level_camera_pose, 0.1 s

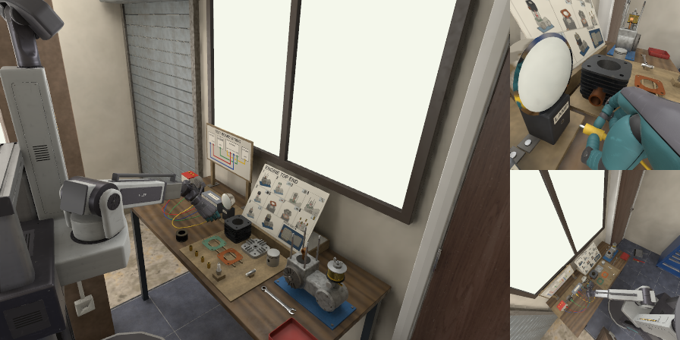R -164 924 1443, 36 87 33, 68 -1 -73, 0, tips 18 36 104, 19 58 104, 7 33 71, -8 29 65, -17 31 57. Base. Camera 1729, 2 40 91, 100 -4 0
R459731611536587533568499427000t500500500i500500500m500500500r500500500l500500500 B500500500

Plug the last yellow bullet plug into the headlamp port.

R459731611536587533569500427000t501508495i501492495r500500498l501500501
